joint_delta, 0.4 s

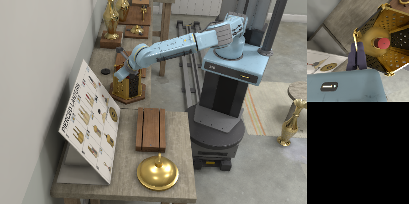R joints -6 71 -65 74 -134 -52 67, 626 -369 130, -7 -62 -78, -100 10 1, 2. Torso joints 495. Base. Camera 1686 245 986, -71 -30 -63, -43 90 6

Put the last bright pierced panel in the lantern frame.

R498516502502505516501498 B500500500
